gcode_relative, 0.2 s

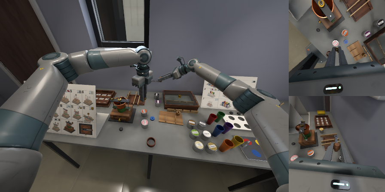R 854 -52 270, 32 76 -57, 92 -39 0, 27. L 607 62 257, 0 0 -100, 86 -51 0, 13. Base. Camera 143 8 641, 78 8 -62, 10 -100 0

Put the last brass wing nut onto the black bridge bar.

T1 G91 G1 X0.0 Y0.0 Z0.0 A0.0 B0.0 C0.0 S0.2
T2 G91 G1 X21.1 Y40.1 Z-1.7 A0.1 B0.1 C16.2 S1.0
